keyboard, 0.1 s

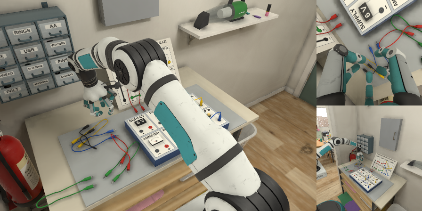R -229 657 773, 19 98 8, -78 20 -59, 36, tips 0 -26 133, 33 -11 147, 15 21 133, -15 21 133, -33 -11 147. Base. Camera 811, 1 63 77, 100 -1 0

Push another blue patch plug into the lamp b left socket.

> f22 i1 e3 l1 x1
